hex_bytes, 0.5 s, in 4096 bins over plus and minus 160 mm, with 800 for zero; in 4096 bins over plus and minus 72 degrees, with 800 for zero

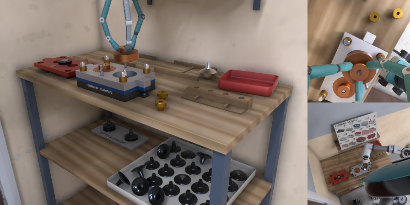R -81 179 811, 0 100 0, -70 0 -72, 29, tips 0 -19 197, 18 11 199, -19 11 199. Base. Camera 311, -1 39 92, 100 2 0

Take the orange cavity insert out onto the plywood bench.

D507F589E7FD8058EEEB58007F380C80080080080C8007FF800800800
